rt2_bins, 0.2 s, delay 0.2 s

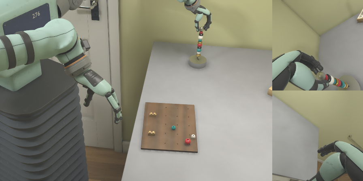R 483 -145 308, 0 0 -100, 100 0 0, 81, tips 13 -10 103, 18 89 104, 3 90 105. L 404 642 182, 0 0 -100, -51 -86 0, 22, tips 13 -22 104, 20 -56 105, 5 -57 105. Base. Camera 923 -671 875, -44 67 -60, 84 55 0

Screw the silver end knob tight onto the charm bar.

0 128 128 128 128 128 128 0 128 128 128 128 128 128 128 128 128 128 128 128 128 129 195 182 128 128 128 128 128 128 128 128 128 128 128 128
